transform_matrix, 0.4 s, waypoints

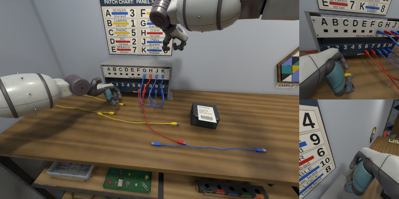R 977 -195 307, 53 9 -84, 17 -98 0, 14, tips 24 34 133, 26 83 135, 9 54 93. L 880 121 40, -5 -56 -83, -99 11 -1, 14, tips 24 -34 133, 26 -82 135, 8 -54 93. Base. Head -5 34. Camera 263 -8 460, 83 -7 -56, -9 -100 0
right matrix: 0.827 0.175 0.534 0.977 0.149 -0.985 0.091 -0.195 0.542 0.004 -0.841 0.307; gripper: 0.014; thumb: 0.024 0.034 0.133; index: 0.026 0.083 0.135; middle: 0.009 0.054 0.093
left matrix: -0.098 -0.994 -0.052 0.880 -0.822 0.110 -0.559 0.121 0.561 -0.012 -0.828 0.040; gripper: 0.014; thumb: 0.024 -0.034 0.133; index: 0.026 -0.082 0.135; middle: 0.008 -0.054 0.093
base: 0.000 0.000 0.000
head: -0.086 0.592

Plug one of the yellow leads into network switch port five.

right matrix: 0.828 0.175 0.533 0.977 0.149 -0.985 0.091 -0.195 0.541 0.004 -0.841 0.307; thumb: 0.024 0.033 0.133; index: 0.025 0.083 0.135
left matrix: -0.098 -0.994 -0.052 0.898 -0.822 0.110 -0.559 0.122 0.561 -0.012 -0.828 0.003; thumb: 0.025 -0.033 0.133; index: 0.026 -0.083 0.135; middle: 0.008 -0.054 0.092
head: -0.085 0.592
